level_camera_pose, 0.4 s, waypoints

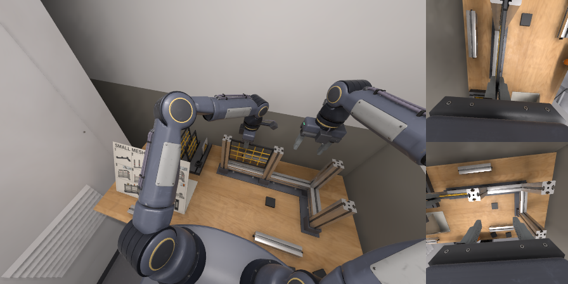R 348 439 354, 0 100 0, 95 0 -31, 70. L 159 561 474, 0 100 1, -31 0 -95, 6. Base. Camera 839, 0 75 66, 100 0 0
R587610338500600500595500469070 L540640368500600501469500405006 B500500500

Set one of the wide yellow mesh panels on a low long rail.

L540651368500600501469500405000
